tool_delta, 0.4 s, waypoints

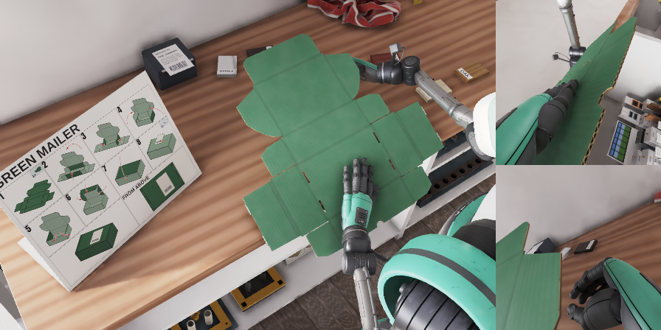R 220 1019 1104, -85 35 -40, -43 0 90, 6, tips 15 36 124, 21 57 125, 4 57 125, -12 58 122, -28 60 109. L 246 1126 787, -26 58 77, -40 66 -63, 29, tips 54 -105 74, 27 -143 97, 4 -154 102, -17 -145 97, -40 -121 88. Base. Camera 1924, -1 78 62, 100 1 0

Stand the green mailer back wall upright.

R511500529501504499501t500500500i500500500m500500500r500500500l500500500 L506507494481517495504t504503501i500496494r500500500l500499497
